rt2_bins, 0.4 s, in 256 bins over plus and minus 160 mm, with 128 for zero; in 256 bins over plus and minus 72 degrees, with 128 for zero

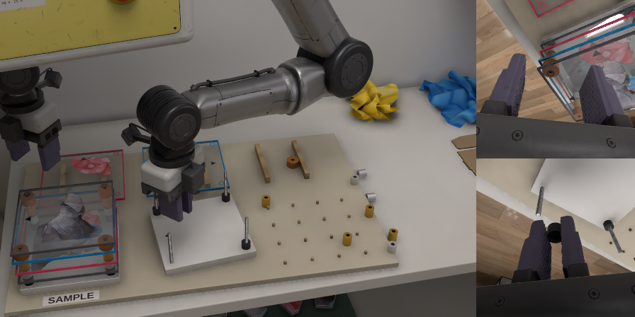R -21 -122 940, 0 0 -100, 61 -79 0, 14. L 163 76 966, -1 0 -100, -71 -71 1, 56. Base. Camera -801 46 1628, 76 -26 -60, -33 -94 0

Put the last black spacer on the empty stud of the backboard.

0 123 138 122 128 128 128 255 128 128 128 128 128 128 103 128 128 128
